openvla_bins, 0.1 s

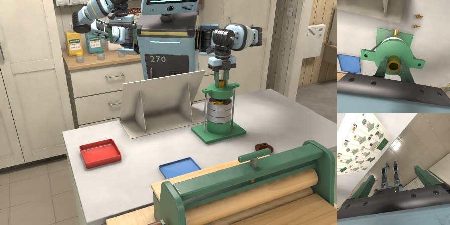R -226 -358 1599, 2 89 45, -98 -6 17, 110. L 235 -131 1450, 2 89 45, 93 -18 32, 32. Base. Camera 794, -2 -89 -45

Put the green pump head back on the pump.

128 128 128 128 128 128 255 128 130 129 128 128 128 0 128 128 128
